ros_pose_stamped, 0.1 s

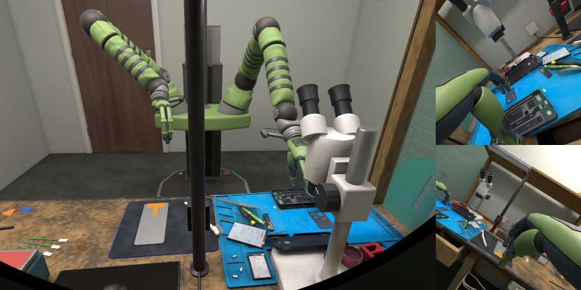R 658 -121 136, 57 10 -82, 81 14 58, 30, tips 15 18 147, 23 63 144, 6 63 144. L 835 286 39, 33 12 -94, -94 -4 -33, 97, tips 15 15 142, 23 -97 144, 6 -97 144. Camera 1431 -2 440, -92 6 -39, 6 100 1
right_pose: {position: {x: 0.6578, y: -0.1209, z: 0.1357}, orientation: {x: 0.613, y: 0.730, z: 0.232, w: 0.194}}
right_gripper: {position: 0.0300}
right_thumb: {thumb_x: 0.0150, thumb_y: 0.0184, thumb_z: 0.1468}
right_index: {index_x: 0.0230, index_y: 0.0635, index_z: 0.1436}
right_middle: {middle_x: 0.0063, middle_y: 0.0634, middle_z: 0.1439}
left_pose: {position: {x: 0.8350, y: 0.2856, z: 0.0393}, orientation: {x: -0.717, y: 0.674, z: -0.079, w: 0.159}}
left_gripper: {position: 0.0974}
left_thumb: {thumb_x: 0.0153, thumb_y: 0.0153, thumb_z: 0.1425}
left_index: {index_x: 0.0233, index_y: -0.0967, index_z: 0.1436}
left_middle: {middle_x: 0.0065, middle_y: -0.0975, middle_z: 0.1435}

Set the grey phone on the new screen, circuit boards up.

right_gripper: {position: 0.0299}
right_thumb: {thumb_x: 0.0150, thumb_y: 0.0182, thumb_z: 0.1468}
right_middle: {middle_x: 0.0062, middle_y: 0.0629, middle_z: 0.1438}
left_pose: {position: {x: 0.8423, y: 0.2861, z: 0.0392}, orientation: {x: -0.717, y: 0.674, z: -0.080, w: 0.159}}
left_gripper: {position: 0.0978}
left_thumb: {thumb_x: 0.0154, thumb_y: 0.0157, thumb_z: 0.1429}
left_index: {index_x: 0.0232, index_y: -0.0967, index_z: 0.1435}
left_middle: {middle_x: 0.0060, middle_y: -0.0975, middle_z: 0.1440}
